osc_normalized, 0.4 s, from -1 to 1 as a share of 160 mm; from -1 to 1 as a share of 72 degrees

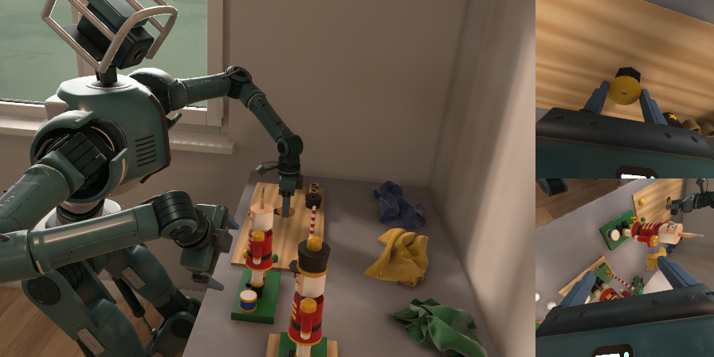R 356 -284 979, 26 63 -73, 10 73 67, 110. L 442 284 791, 1 0 -100, -1 100 0, 54. Base. Camera 500 -1062 1501, -8 91 -41, 99 11 5

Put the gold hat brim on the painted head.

[0.000, 0.000, 0.000, 0.000, 0.000, 0.000, -1.00, -0.048, -0.403, 0.427, 0.000, 0.000, 0.000, 0.17, 0.000, 0.000, 0.000]
